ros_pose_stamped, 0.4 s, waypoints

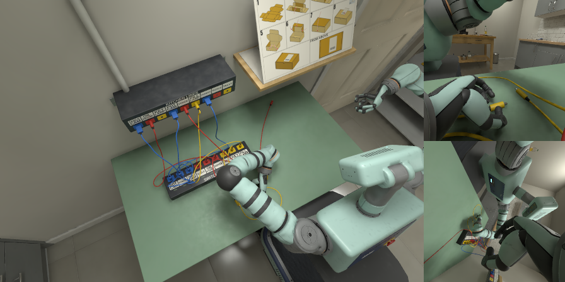R 457 -249 1077, 55 66 -50, -77 64 0, 13, tips 15 22 90, 14 58 91, 5 37 63. L 362 264 823, 0 74 -67, 100 -1 0, 13, tips 14 -21 90, 14 -57 91, 5 -37 62. Base. Camera 204 496 1806, 43 -17 -88, -43 -90 -3
right_pose: {position: {x: 0.4567, y: -0.2489, z: 1.0774}, orientation: {x: -0.367, y: 0.786, z: 0.212, w: 0.450}}
right_gripper: {position: 0.0128}
right_thumb: {thumb_x: 0.0145, thumb_y: 0.0218, thumb_z: 0.0903}
right_index: {index_x: 0.0142, index_y: 0.0578, index_z: 0.0912}
right_middle: {middle_x: 0.0053, middle_y: 0.0365, middle_z: 0.0628}
left_pose: {position: {x: 0.3621, y: 0.2641, z: 0.8231}, orientation: {x: -0.648, y: -0.644, z: -0.288, w: 0.287}}
left_gripper: {position: 0.0132}
left_thumb: {thumb_x: 0.0140, thumb_y: -0.0214, thumb_z: 0.0904}
left_index: {index_x: 0.0142, index_y: -0.0574, index_z: 0.0915}
left_middle: {middle_x: 0.0055, middle_y: -0.0370, middle_z: 0.0622}
base: {forward: 0.0000, left: 0.0000, turn_left: 0.000}

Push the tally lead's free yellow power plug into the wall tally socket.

right_pose: {position: {x: 0.4567, y: -0.2496, z: 1.0772}, orientation: {x: -0.369, y: 0.783, z: 0.210, w: 0.454}}
right_gripper: {position: 0.0130}
right_thumb: {thumb_x: 0.0143, thumb_y: 0.0212, thumb_z: 0.0901}
right_index: {index_x: 0.0139, index_y: 0.0576, index_z: 0.0912}
right_middle: {middle_x: 0.0053, middle_y: 0.0366, middle_z: 0.0627}
left_pose: {position: {x: 0.3617, y: 0.2709, z: 0.8088}, orientation: {x: -0.649, y: -0.644, z: -0.289, w: 0.286}}
left_gripper: {position: 0.0129}
left_thumb: {thumb_x: 0.0139, thumb_y: -0.0205, thumb_z: 0.0911}
left_index: {index_x: 0.0141, index_y: -0.0570, index_z: 0.0915}
left_middle: {middle_x: 0.0055, middle_y: -0.0364, middle_z: 0.0613}
base: {forward: 0.0001, left: -0.0008, turn_left: 0.000}
